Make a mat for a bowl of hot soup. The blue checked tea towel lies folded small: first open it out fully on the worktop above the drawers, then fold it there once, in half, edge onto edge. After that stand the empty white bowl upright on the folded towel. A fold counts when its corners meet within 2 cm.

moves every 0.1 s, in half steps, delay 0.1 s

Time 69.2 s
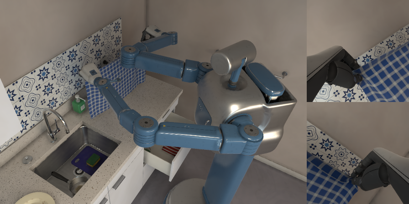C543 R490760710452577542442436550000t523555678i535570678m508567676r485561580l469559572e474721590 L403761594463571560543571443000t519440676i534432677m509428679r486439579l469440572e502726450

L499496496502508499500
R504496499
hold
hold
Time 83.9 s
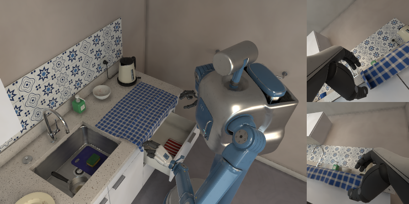C543 R580875658410538480458413526076t521518677i533615678m509615678r486557594l470555585e608845572 L504875533422542546536591478076t522482677i534385678m509385678r486443594l469445584e566825398

R499496496510516502500t500490500i500510500m500510500e452508481 L496492514503500503500t500510500i500490500m500490500
R497496497511520501500t500490500i500509500m500509500e442508482 L496492517504500505500t500509500i500490500m500491500
R496496498511522501500e439506481 L493490519504500505500t500506500i500494500
R496496498511522501500e436504487 L494490518502500506500
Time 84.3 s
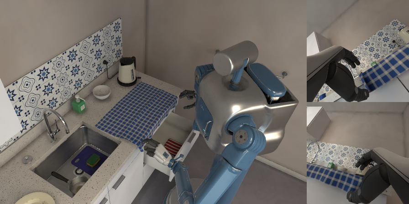C543 R580875658408539494461411525097t521507677i534626678m509626678r486557594l470555585e597847568 L503874536421539547534592480097t521492677i534374678m509374678r486443594l469445584e565826402

R497496497514522501500e434504491 L496492520502498506500
R497496497514520501500e438502493 L496492520
R495500497511522501500 L490492519503500503500
R493502498511522501500e446498489 L482494519
